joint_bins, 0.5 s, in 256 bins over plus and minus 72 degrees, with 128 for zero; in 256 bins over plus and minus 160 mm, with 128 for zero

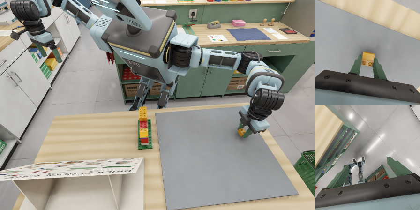R joints 13 133 37 108 131 -87 38, 434 -313 220, 0 0 -100, 0 -100 0, 110. L joints 124 113 -84 104 -89 97 121, 268 651 37, 1 0 -100, 76 65 0, 31. Torso joints 335. Base. Camera 789 495 625, -60 -33 -73, -49 87 0

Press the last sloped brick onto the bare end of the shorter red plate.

127 128 128 128 128 129 128 255 111 120 158 136 139 139 120 1 131 128 128 128
